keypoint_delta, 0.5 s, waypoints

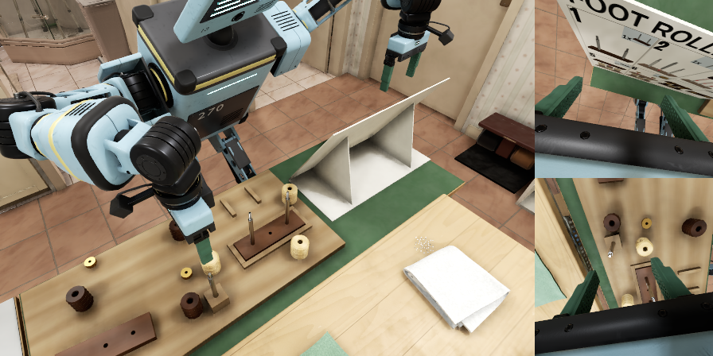R -140 484 333, 0 100 1, -57 -1 82, 73. L 350 450 832, 0 100 0, -77 0 -64, 110. Base. Camera 702, -2 71 71, 100 2 0

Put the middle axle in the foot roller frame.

R517553478476500534525501465 L500500500 B500500500
